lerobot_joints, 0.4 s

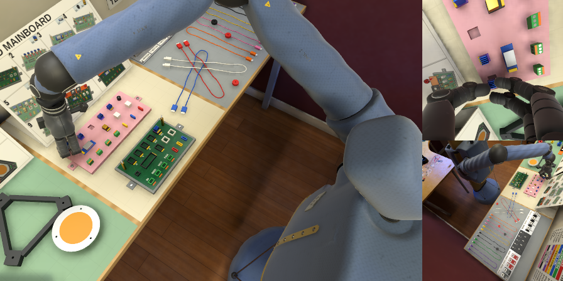R joints 125 1 -124 81 -49 35 18, 855 188 772, 10 17 -98, -93 36 -3, 2, tips 0 -16 159, 15 12 161, -15 5 159. Torso joints 321. Base. Camera 233 352 1618, 27 -44 -85, -83 -56 3
{"j1.pos": 125.1, "j2.pos": 0.6, "j3.pos": -124.0, "j4.pos": 81.0, "j5.pos": -49.0, "j6.pos": 34.9, "j7.pos": 18.5, "grip.pos": 1, "thumb_x.pos": 0.0, "thumb_y.pos": -15.8, "thumb_z.pos": 159.3, "index_x.pos": 15.2, "index_y.pos": 12.3, "index_z.pos": 161.0, "middle_x.pos": -15.2, "middle_y.pos": 4.8, "middle_z.pos": 158.6, "t1.pos": 320.7, "forward.pos": 0.0, "left.pos": 0.0, "turn_left.pos": 0.0}

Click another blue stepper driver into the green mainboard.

{"j1.pos": 125.7, "j2.pos": -2.9, "j3.pos": -125.4, "j4.pos": 78.2, "j5.pos": -53.2, "j6.pos": 37.3, "j7.pos": 15.7, "grip.pos": 0, "thumb_x.pos": 0.0, "thumb_y.pos": -14.5, "thumb_z.pos": 159.0, "index_x.pos": 15.2, "index_y.pos": 6.6, "index_z.pos": 158.1, "middle_x.pos": -15.2, "middle_y.pos": 6.1, "middle_z.pos": 159.4, "t1.pos": 321.4, "forward.pos": -0.2, "left.pos": 0.1, "turn_left.pos": 0.0}
